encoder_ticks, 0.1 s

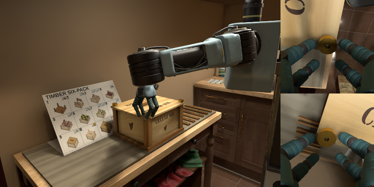R joints 72 26 -71 65 -112 88 121, 600 -169 198, 8 1 -100, -10 100 0, 34, tips 19 -25 131, 19 25 131, -19 21 131, -19 -21 131. L joints 79 46 -90 113 -103 90 -121, 426 161 199, 1 8 -100, -99 14 0, 33, tips 19 25 131, 19 -25 131, -19 -21 130, -19 21 130. Torso joints 861. Base. Camera 16 906 533, 48 -83 -27, -87 -49 -3
2864,2340,1235,2791,777,3052,3424,34,19,-25,131,19,25,131,-19,21,131,-19,-21,131,2944,2567,1023,3330,878,3068,676,33,19,25,131,19,-25,131,-19,-21,130,-19,21,130,861,0,0,2048

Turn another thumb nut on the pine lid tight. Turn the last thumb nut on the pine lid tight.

2874,2345,1218,2791,826,3033,2998,33,19,-25,131,19,24,131,-19,24,131,-19,-24,131,2917,2568,1053,3330,899,3091,1097,32,19,25,131,19,-25,131,-19,-23,131,-19,23,131,861,0,0,2048
